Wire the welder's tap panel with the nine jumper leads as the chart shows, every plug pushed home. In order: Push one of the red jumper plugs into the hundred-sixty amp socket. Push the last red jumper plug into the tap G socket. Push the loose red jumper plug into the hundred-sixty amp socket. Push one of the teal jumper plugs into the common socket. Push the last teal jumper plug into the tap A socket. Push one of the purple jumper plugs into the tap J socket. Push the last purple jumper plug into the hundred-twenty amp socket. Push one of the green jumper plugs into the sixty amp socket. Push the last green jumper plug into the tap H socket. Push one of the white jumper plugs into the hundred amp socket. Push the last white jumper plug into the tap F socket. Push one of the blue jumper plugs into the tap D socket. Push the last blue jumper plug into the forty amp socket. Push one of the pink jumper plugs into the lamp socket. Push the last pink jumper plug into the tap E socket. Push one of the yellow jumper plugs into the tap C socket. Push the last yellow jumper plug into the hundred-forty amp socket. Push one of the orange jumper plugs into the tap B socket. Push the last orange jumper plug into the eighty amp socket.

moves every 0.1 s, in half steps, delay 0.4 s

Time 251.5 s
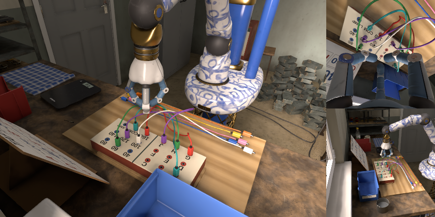C536 R498583368499600499584500445018t500483633i515508633m485508632e543498437

R630520494502550498500
R628532494500550498500
R624546494500548498500
R618556496500544498500
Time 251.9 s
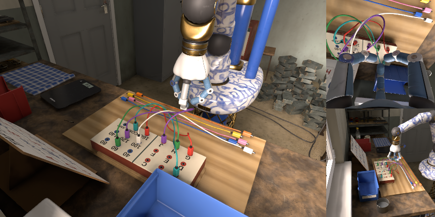C536 R527581368499600499557500418018t500483633i515508633m485508632e555494442

R612564496500544498500
R604570496500542498500e544516470
R584572496500532498500
R560572498498522500500
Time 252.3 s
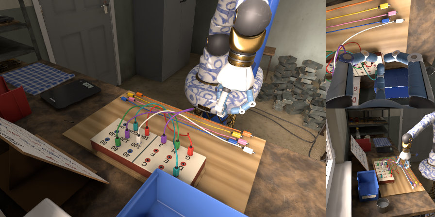C536 R555589367499600500523500403018t500483633i515508633m485508632e563494441

R532560498498512498500
R512544500498504498500
R502526500
R500512500500500500500
